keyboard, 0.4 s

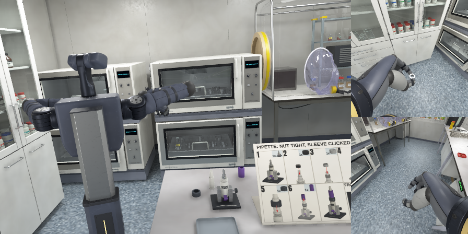R -120 426 1733, 2 85 53, 100 0 -4, 20, tips 15 22 124, 15 72 125, 6 43 74, -10 40 66, -22 39 60. L -660 425 1677, 5 84 55, 99 0 -10, 6, tips 15 -32 124, 15 -60 126, 7 -45 62, -10 -43 56, -22 -42 51. Base. Camera 1554, -2 25 97, 100 8 0

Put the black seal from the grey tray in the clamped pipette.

R> d1 s1 x1 L> d1 x6 B 1 0 -7.0
